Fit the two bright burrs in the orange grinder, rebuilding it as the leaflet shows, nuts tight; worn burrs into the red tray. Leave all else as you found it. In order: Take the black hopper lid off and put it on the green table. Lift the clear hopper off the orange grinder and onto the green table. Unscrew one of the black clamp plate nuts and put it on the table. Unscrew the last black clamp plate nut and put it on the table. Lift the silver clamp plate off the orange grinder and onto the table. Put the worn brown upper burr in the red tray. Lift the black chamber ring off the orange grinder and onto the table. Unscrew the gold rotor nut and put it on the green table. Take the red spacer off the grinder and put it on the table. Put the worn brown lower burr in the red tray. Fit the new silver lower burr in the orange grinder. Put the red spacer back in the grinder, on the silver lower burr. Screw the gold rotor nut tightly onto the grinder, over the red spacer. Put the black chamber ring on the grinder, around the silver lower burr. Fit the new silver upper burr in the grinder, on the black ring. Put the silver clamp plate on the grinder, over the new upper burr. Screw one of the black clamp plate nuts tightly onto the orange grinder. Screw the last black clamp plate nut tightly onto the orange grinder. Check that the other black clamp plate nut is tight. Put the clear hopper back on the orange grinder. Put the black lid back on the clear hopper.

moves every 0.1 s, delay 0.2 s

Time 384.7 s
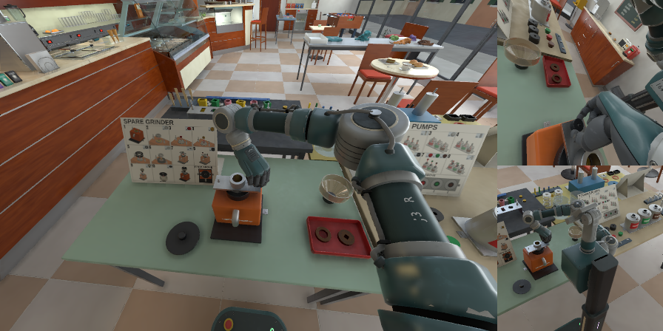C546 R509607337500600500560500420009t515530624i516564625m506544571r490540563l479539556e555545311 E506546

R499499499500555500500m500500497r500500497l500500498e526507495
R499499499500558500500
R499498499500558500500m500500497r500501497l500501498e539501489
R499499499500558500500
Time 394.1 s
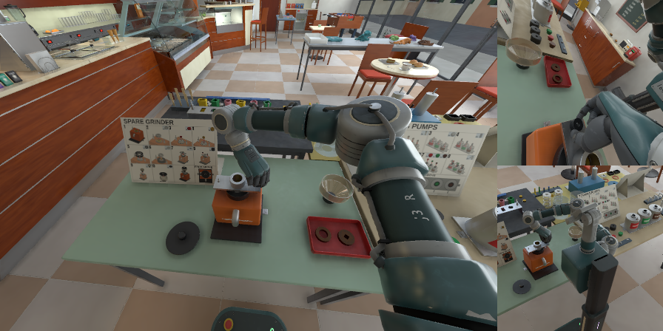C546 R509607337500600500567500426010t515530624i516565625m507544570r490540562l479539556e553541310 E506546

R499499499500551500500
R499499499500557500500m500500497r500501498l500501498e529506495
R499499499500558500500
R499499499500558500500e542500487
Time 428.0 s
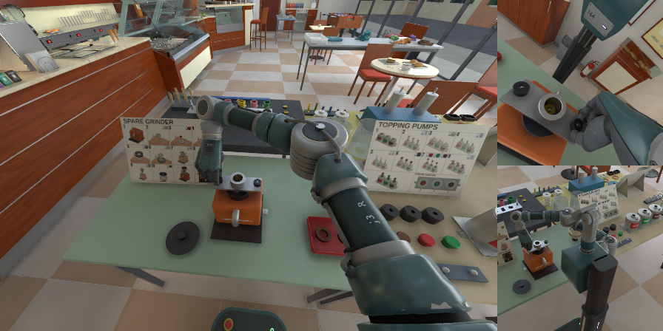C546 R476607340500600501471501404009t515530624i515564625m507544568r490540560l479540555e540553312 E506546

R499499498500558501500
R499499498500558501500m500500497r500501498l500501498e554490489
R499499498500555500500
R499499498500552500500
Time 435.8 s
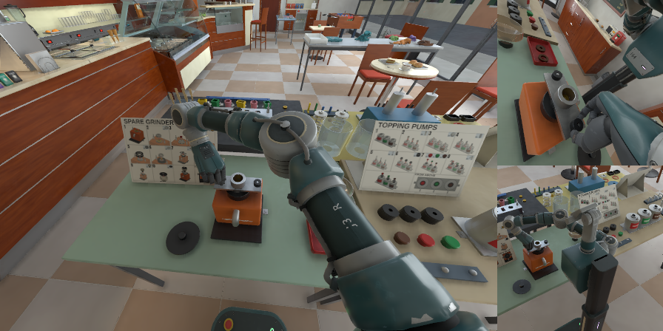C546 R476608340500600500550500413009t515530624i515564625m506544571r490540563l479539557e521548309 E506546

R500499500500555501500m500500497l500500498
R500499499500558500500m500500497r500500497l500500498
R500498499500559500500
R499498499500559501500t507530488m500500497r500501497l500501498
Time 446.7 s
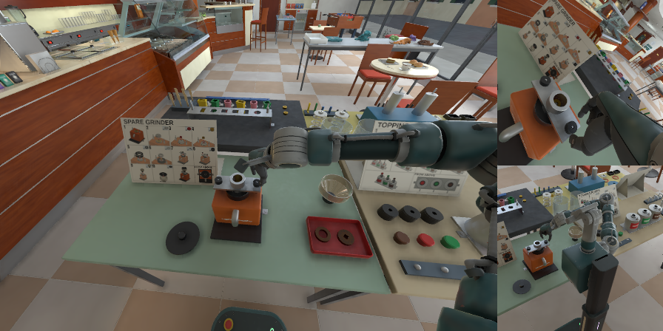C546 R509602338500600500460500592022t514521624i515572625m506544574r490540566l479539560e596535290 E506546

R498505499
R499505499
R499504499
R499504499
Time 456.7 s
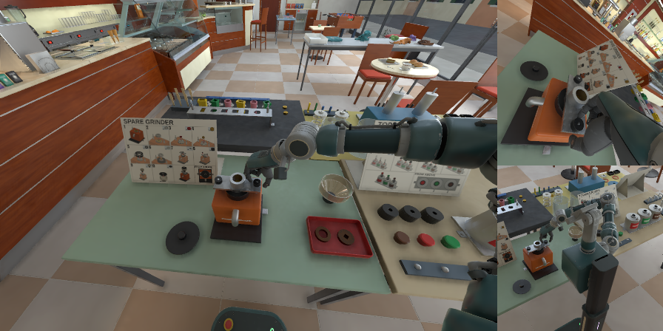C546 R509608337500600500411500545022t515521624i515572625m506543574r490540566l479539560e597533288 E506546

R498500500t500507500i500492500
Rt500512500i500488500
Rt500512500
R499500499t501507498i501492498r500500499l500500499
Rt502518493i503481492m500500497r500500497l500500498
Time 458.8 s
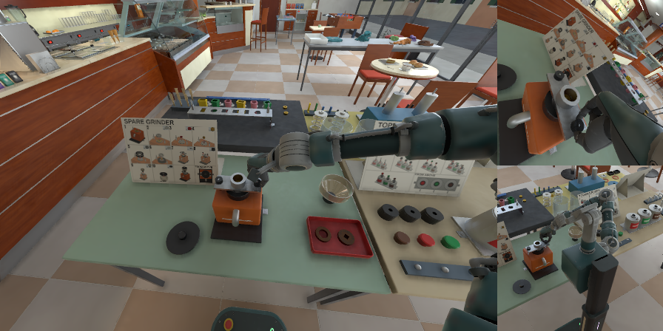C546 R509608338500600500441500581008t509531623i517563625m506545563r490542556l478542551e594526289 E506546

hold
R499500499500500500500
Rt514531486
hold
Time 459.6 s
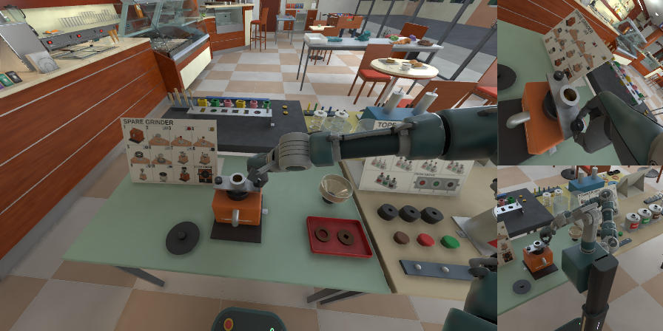C546 R509608338499600500441500581009t511530623i517563625m506545563r490543556l478542551e593526289 E506546

hold
Rt514531487i504472487
R499500499500502499500t507515496i501486496
R500499499500503499500t499500500i500500501
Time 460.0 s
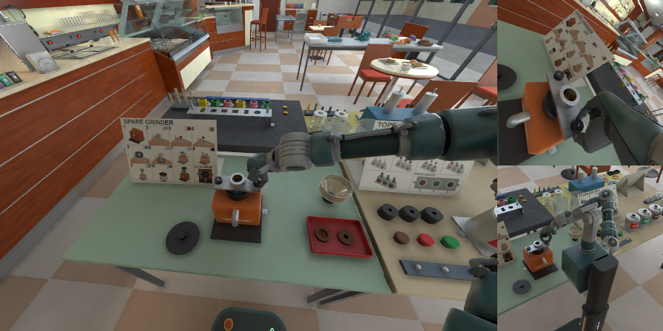C546 R509608338499600500441499581009t512530624i517563625m506545563r490543556l478542551e593526289 E506546

R500499499500502499500t500499500i500501500
R500499500500500500500t500499500i500501500
R500496500t501498500i500501499
R500491499t500497500i500502500
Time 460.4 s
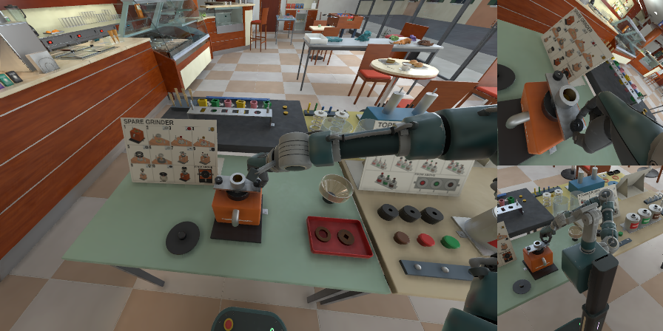C546 R509607338500600500442500582012t511528624i517565626m506545563r490543556l478542551e593526289 E506546

R499487498t502492500i500508500m500499505r500500503l500499501
R498488498t503494500i499509499m500499506r500499504l501498505
R498492499i499505500m500500506r500496505l500498504
Rt502499500i499500500m500500506r500498506l501498506
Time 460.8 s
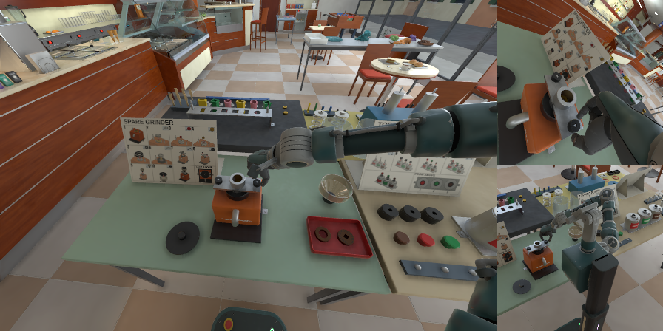C546 R509603338499600500442500581021t512522624i516572625m506544567r490543558l478541552e594524288 E506546

Rm500499505r500500504
Rm500499504r500501503l501500504
Rm500500501r500500501l500500501
Rt501497501i500505501m500501504
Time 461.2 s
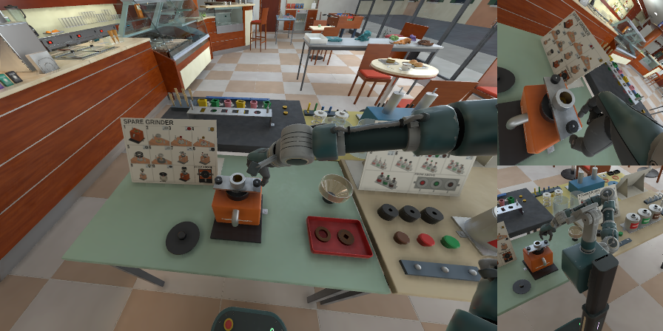C546 R509603338500600500442500581022t514521624i515572625m506543573r490541564l479539558e594523287 E506546

Rt500487502i501516502m499503520r500499501
Rt500475501i504525500m498522543
Rt500472499i507526498m500554547r500500501l501500501
Rt501479497m501554531r500500501
Ri505509498m502542510
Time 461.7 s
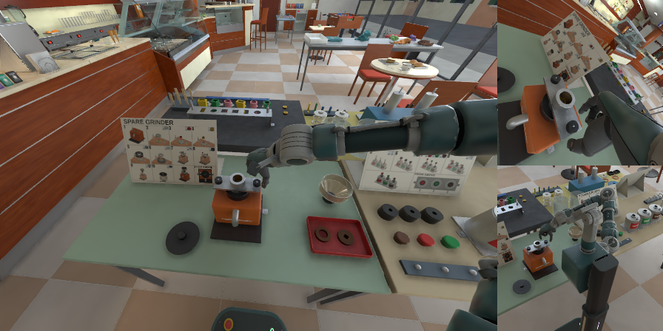C546 R509603338500600500442500581054t514504626i518592627m505552605r490540565l478539558e594523287 E506546

Rm501519500
hold
Ri500501500
hold
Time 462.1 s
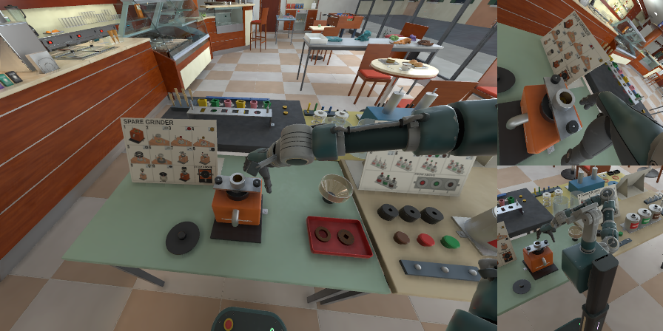C546 R509603338500600500442500581096t515488623i524605624m506605625r490540566l479539559e594523287 E506546

hold
R502492501t500509501i500494501m500496500
R507485502500501499500t500514501i500489501m500490500
R517488506500504500500t500516501i500489500m500488500e510492487
R527498508499506500500t500513500i500493499m500488500e514500486
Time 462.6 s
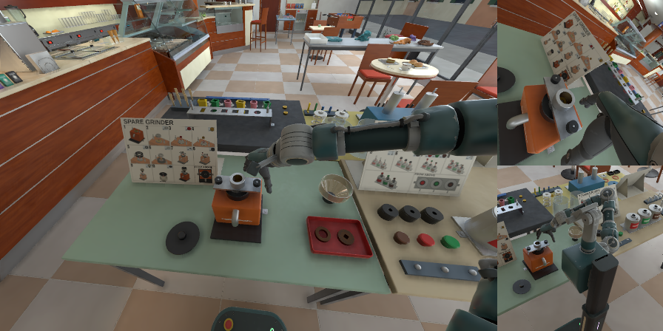C546 R510601338500600500442500582095t515493624i523601626m506604625r490540566l479539559e595522286 E506546

R539508513498508500500t499514500i500493499m500488500e520509485
R546513515498510500500t499515500i500489500m500488500e524520485
R550516517498513500500t500515500i500488500m500488500e526526484
R550516516498514499500t500512500i500488500m500488500
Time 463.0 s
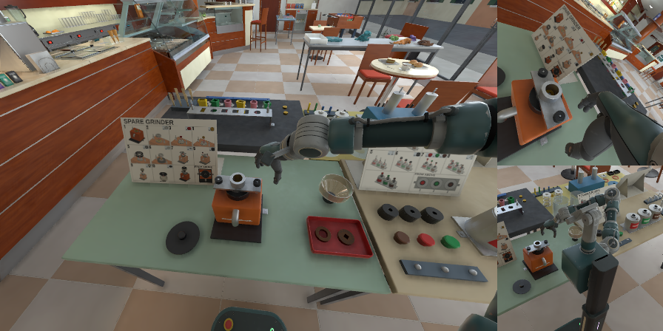C546 R523601342499600498450501586064t515511624i523590625m506589625r490540566l479539559e602525280 E506546

R549516517498514499500i500488500m500488500e519523486
R548516517498515499500t500501500i500488500m500489500e516522488
R550517517498515499500t500501500i500495500m500495500
R550516517498515499500t500499500m500499500
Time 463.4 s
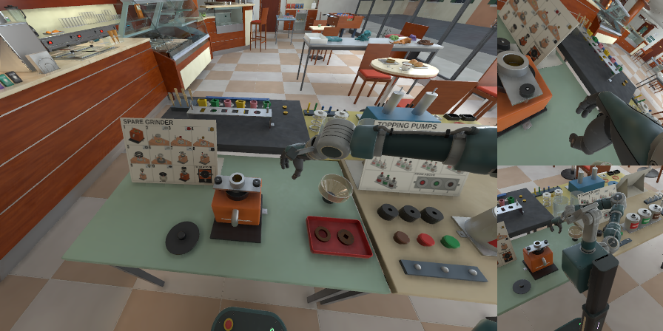C546 R543608349499600495467504594035t515524624i523574625m506574625r490540566l479539559e610535274 E506546

R550516516498515498500t501509498i500497499m500497499r500500499l500500499
R549515516498515498500t500501500i500498500m500498500r500501500l500500501
R549515517498514498500t501508498i500495499m500495498r500500499l500500499
R549515517498512499500t501517495i499490498m500490497r500500498l500501498e503514499
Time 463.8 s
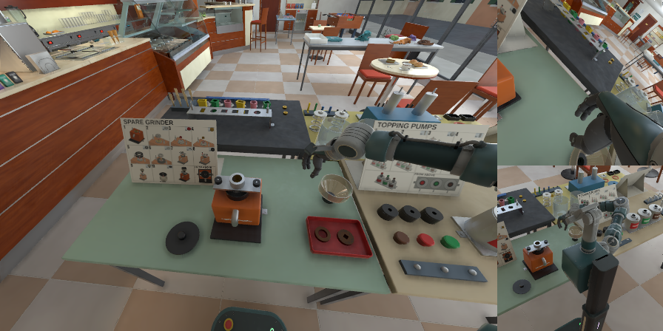C546 R565615356499600492489508599027t515527624i523569625m506569625r490540566l479539559e613540271 E506546

R545515515499510499500t500497500i500501500m500501500r500500501l500500501e502515501
R538514512499508499500t499493502m500503502r500500501l500500501e500512503
R526511509500506499500
R516508505m500502501
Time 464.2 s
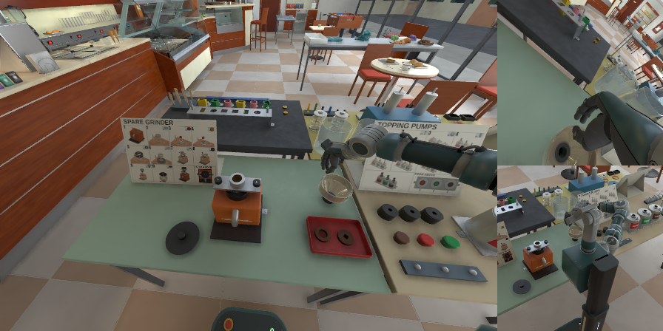C546 R584621363498599489505511599015t516534622i523564624m506564624r490540565l479539559e614545271 E506546

R507504502500501499500
R502501500t500499500
hold
hold
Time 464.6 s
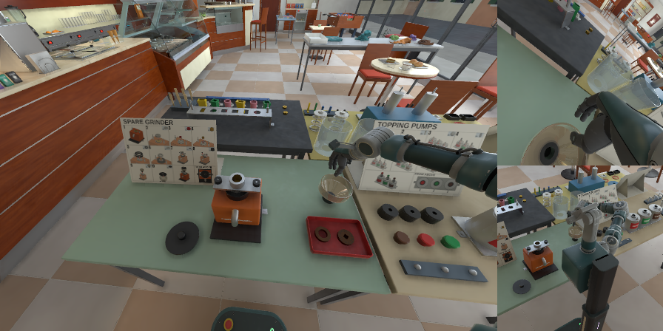C546 R591624365499599488509512599027t515526624i523569625m506568625r490540566l478539559e613546272 E506546

hold
hold
R498498499
hold
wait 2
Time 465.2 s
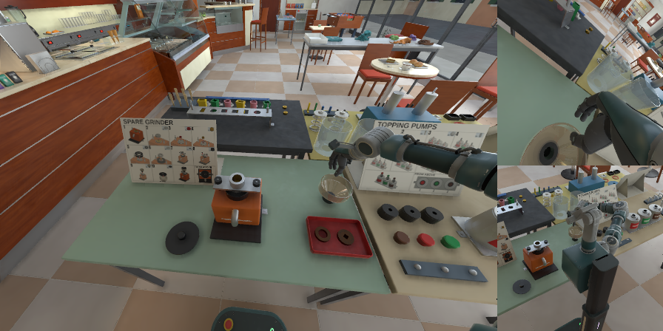C546 R591624365499599488509512599028t515526624i523569625m506568625r490540566l478539559e613546272 E506546

hold
R499501499
R499504498
R499505498
R499505499
R499505499
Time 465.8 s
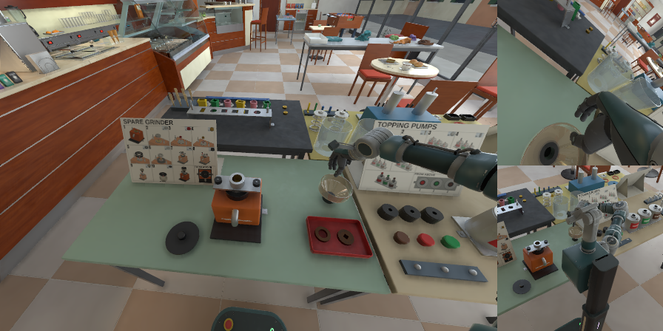C546 R591625365499599488509512599028t515526624i523569625m506568625r490540566l478539559e613546272 E506546

R498505499
R498505499
R499505499
R499505499
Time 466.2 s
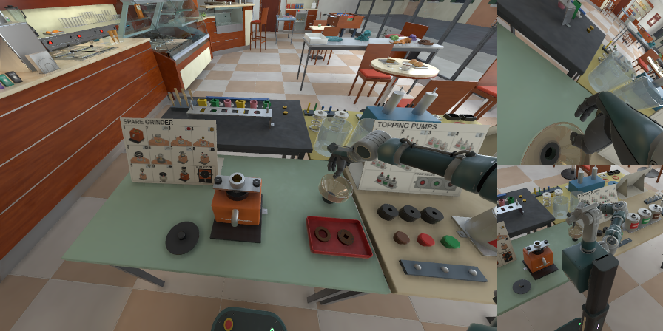C546 R590628365499599488509512599028t515526624i523569625m506568625r490540566l478539559e613547273 E506546

R499504499
R498504499
R498505499
R499505499
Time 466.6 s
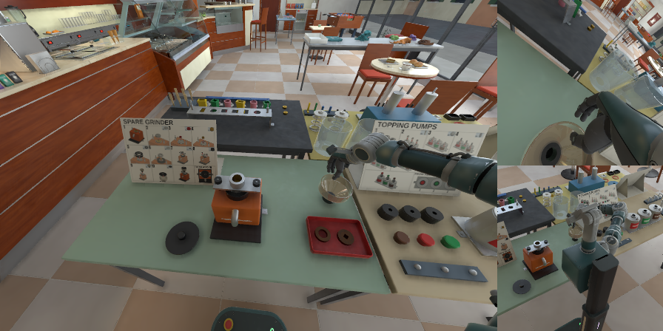C546 R591630365499599488509512599028t515526624i523569625m506568625r490540566l478539559e613548273 E506546

R499505499
R499504499
R499504499
R499502499
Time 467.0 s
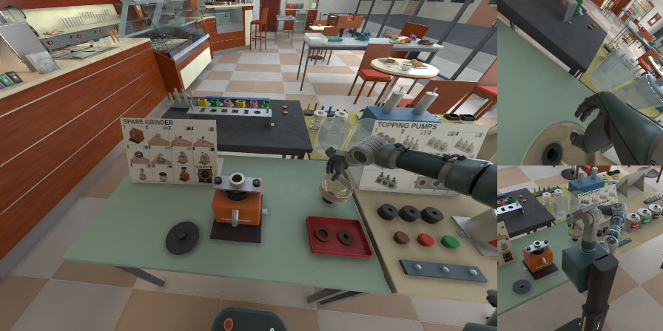C546 R590632365499599488509512599028t515526624i523569625m506568625r490540566l478539559e613549273 E506546

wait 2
Rt500502500i500498500m500497500
Rt500505500i500496500m500495500
Rm500495500
Rt500504500i500496500m500495500
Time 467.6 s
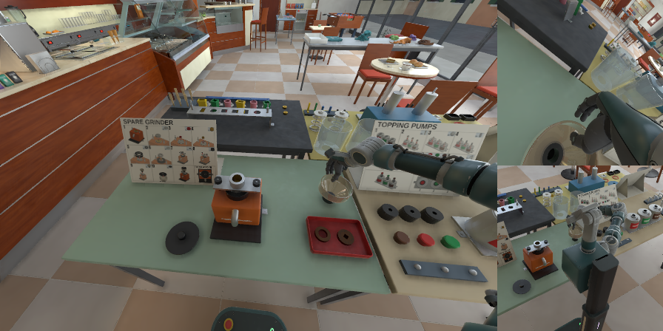C546 R591633365499599488509512599026t515526624i523568625m506567625r490540566l478539559e613550274 E506546

Rt500504500i500496500m500495500
Ri500496500m500495500
Rt500504500i500496500m500495500
Rt500504500i500496500m500495500
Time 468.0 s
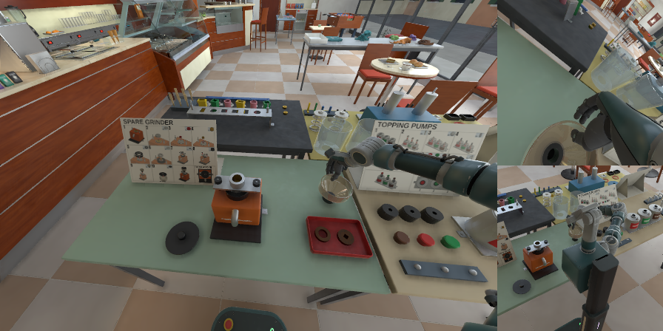C546 R591633365499599488509512599015t515532624i523563625m506560626r490540566l478539559e613550274 E506546

Rt500504500i500496500m500494500
Rt500504500i500496500m500494500
Rt500504500i500496500
Rt500499500i500495500m500499499
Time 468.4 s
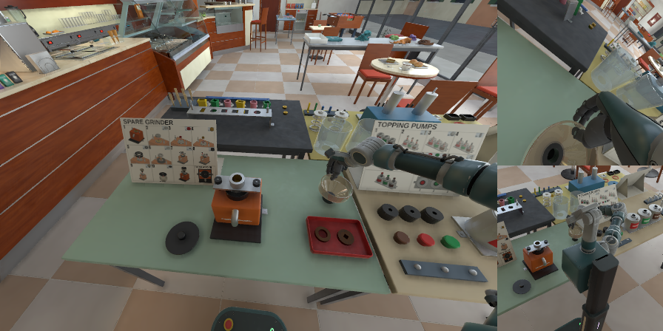C546 R591633365499599488509512599005t515536624i523558625m506554626r490540566l478539559e613550274 E506546

Rt500499500i500495500
Rt500502499m500498499
Rt502519494i498494497m499491496r500500499l501500499
Rt504534484i497487493m498483491r500500497l501500497
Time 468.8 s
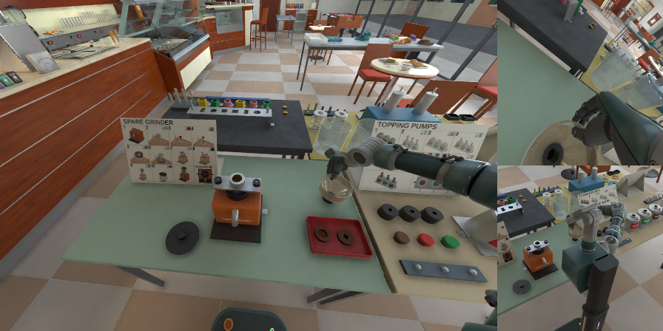C546 R591633365499599488509512599002t515536625i524553626m506553625r490540566l478539559e613550274 E506546

Rt507543474i495481489m498478486
Rt506541475r500500497
Rt506541475m497478486r500500497l501500497
hold
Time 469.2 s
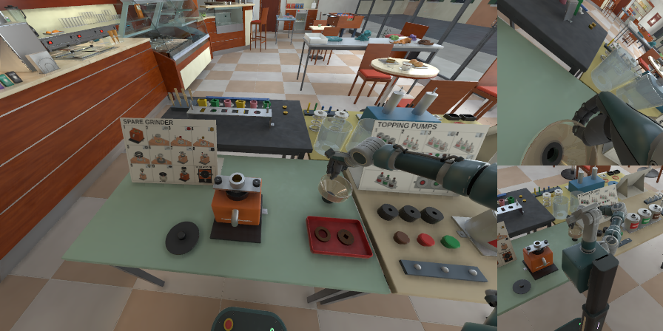C546 R591633365499599488509512599000t516540624i524551624m506551625r490540563l479539557e613550274 E506546

Rr500500497
Rr500500497l500500498
R499497499
R499489499
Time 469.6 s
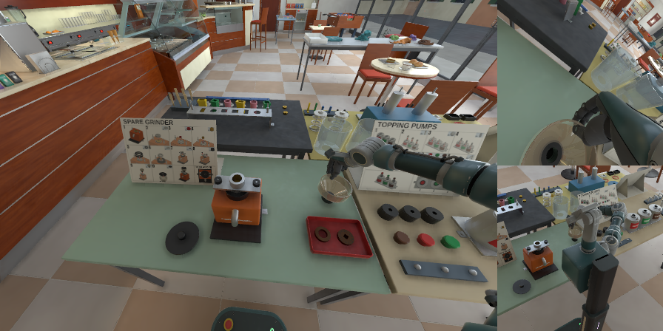C546 R591633365499599488509512599000t516540624i524551624m506551625r490540560l480539554e613550274 E506546

R497479499r500501498l500501499e501491497
R493467498e501485496
R486461497e501484495
R473461496m497478485r499501499l500501499e498485500
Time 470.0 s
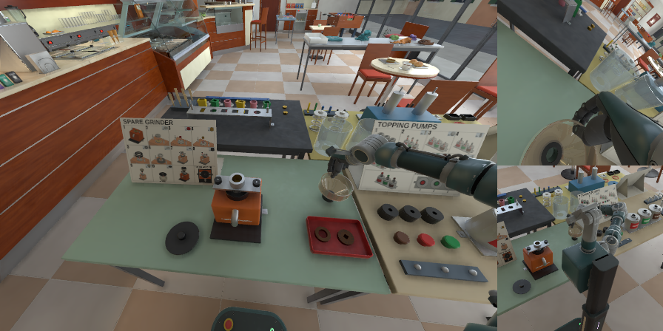C546 R590628365499599489509511599000t516540624i524551624m506551625r491540558l479540552e613546272 E506546

R460465494e494483505
R451469493
R449470493t505541475r500502499l500501499
R449470493
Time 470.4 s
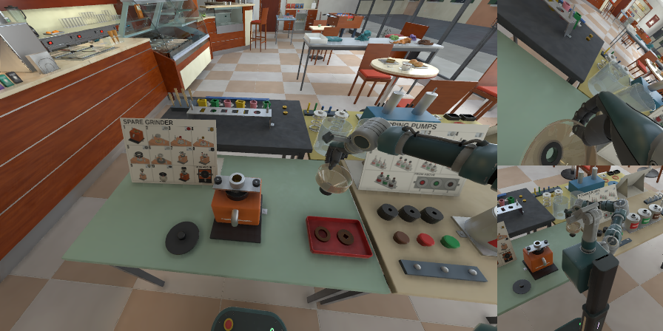C546 R578613363499599489509511599000t516540624i524551624m507551625r490541557l478541551e611539273 E506546

R449469494
R449470493e481481517
R449470493e478478517
R449470493
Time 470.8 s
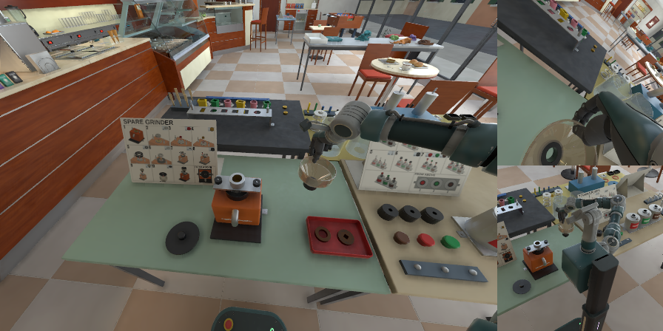C546 R558601361499599489509511599000t516540624i524551624m507551625r490543556l478542551e605532279 E506546

R449470493
R450470494
R450470494500500499500e470479517
R449471493e467478516
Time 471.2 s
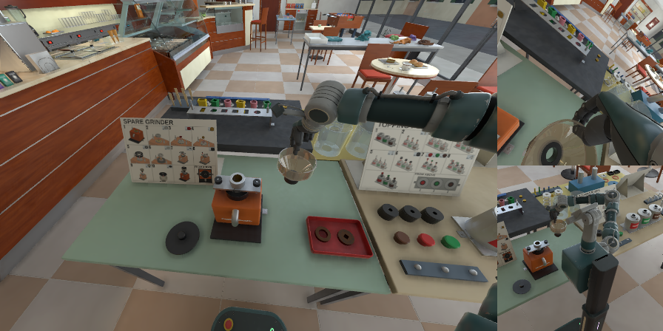C546 R537589359499599489509511599000t516540624i524551624m507551625r490543556l478542551e596524286 E506546

R447472493e465480515
R446476493e463484515
R446478493e461486515
R450483493e463489513
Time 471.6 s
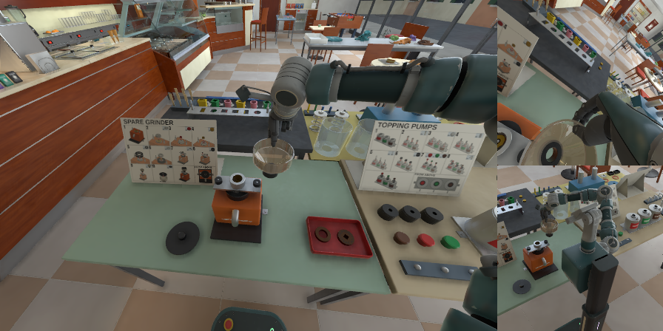C546 R517578357499599489509511599000t516540624i524551624m507551625r490543556l478542551e581516292 E506546

R457488494e467493511
R469500495e476499509
R480512497i495483490e485504508
R491519498
